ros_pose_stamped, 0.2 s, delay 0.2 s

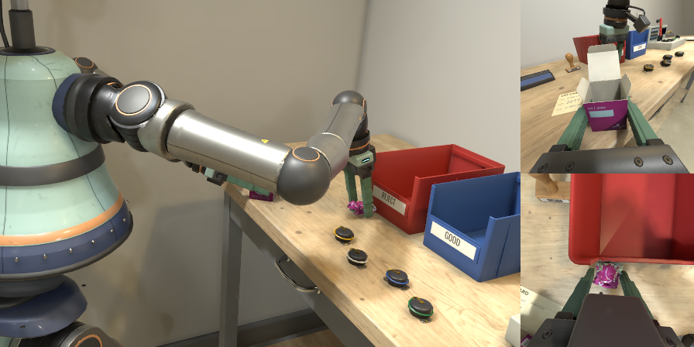R 342 -580 16, 18 -19 -96, -74 -67 0, 48. L 331 -372 27, 13 -96 -27, -99 -13 -1, 55. Camera -696 -694 480, 88 29 -37, 34 -94 6
right_pose: {position: {x: 0.3415, y: -0.5803, z: 0.0155}, orientation: {x: 0.907, y: -0.400, z: 0.124, w: 0.052}}
right_gripper: {position: 0.0482}
left_pose: {position: {x: 0.3310, y: -0.3717, z: 0.0271}, orientation: {x: 0.596, y: -0.526, z: 0.457, w: 0.398}}
left_gripper: {position: 0.0550}

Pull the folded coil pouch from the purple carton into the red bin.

right_pose: {position: {x: 0.3415, y: -0.5803, z: 0.0154}, orientation: {x: 0.907, y: -0.400, z: 0.124, w: 0.053}}
right_gripper: {position: 0.0402}
left_pose: {position: {x: 0.3309, y: -0.3715, z: 0.0271}, orientation: {x: 0.597, y: -0.526, z: 0.458, w: 0.397}}
left_gripper: {position: 0.0524}
